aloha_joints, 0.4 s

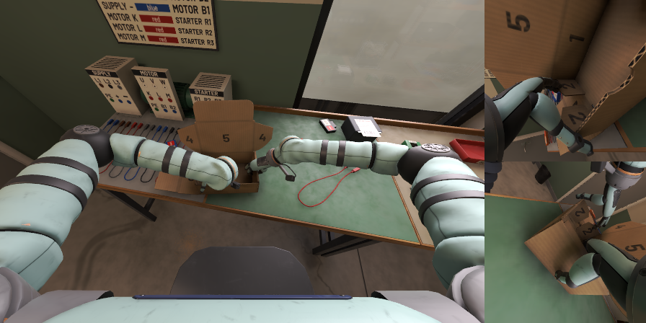R joints 65 47 -82 98 92 -36 -26, 451 -54 878, 21 3 -98, -1 100 3, 12, tips 13 31 102, 17 55 105, 3 55 105. L joints 75 36 -92 113 93 -141 149, 412 153 916, -8 52 -85, -99 -16 -1, 81, tips 14 21 97, 18 -100 98, 4 -100 100. Torso joints 311. Base. Head 0 50. Camera 101 0 1431, 59 0 -81, 0 -100 0
[1.303, 0.633, -1.611, 1.977, 1.622, -2.459, 2.596, 1.00, 0.014, 0.021, 0.097, 0.018, -0.100, 0.098, 0.004, -0.100, 0.100, 1.127, 0.821, -1.425, 1.704, 1.603, -0.636, -0.457, 0.15, 0.013, 0.031, 0.102, 0.017, 0.055, 0.105, 0.003, 0.055, 0.105, 0.311, 0.000, 0.000, 0.000, 0.001, 0.874]

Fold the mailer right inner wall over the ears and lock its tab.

[1.298, 0.634, -1.607, 1.974, 1.620, -2.452, 2.583, 1.00, 0.013, 0.021, 0.097, 0.016, -0.096, 0.100, 0.008, -0.103, 0.098, 1.105, 0.829, -1.407, 1.699, 1.652, -0.614, -0.530, 0.00, 0.015, 0.047, 0.096, 0.017, 0.040, 0.100, 0.004, 0.047, 0.102, 0.311, 0.000, 0.000, 0.000, 0.001, 0.874]
